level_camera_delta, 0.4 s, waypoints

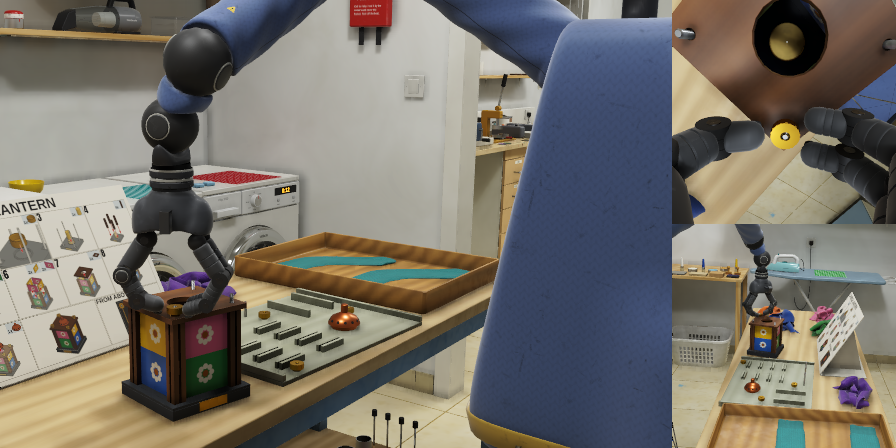R -222 350 1137, 0 100 0, 100 0 -3, 29, tips 0 -27 158, 15 25 160, -15 25 160. Camera 506, 0 19 98, 100 -2 0

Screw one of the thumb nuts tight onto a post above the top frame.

R501499499499403500499t500500500i500500500m500501500
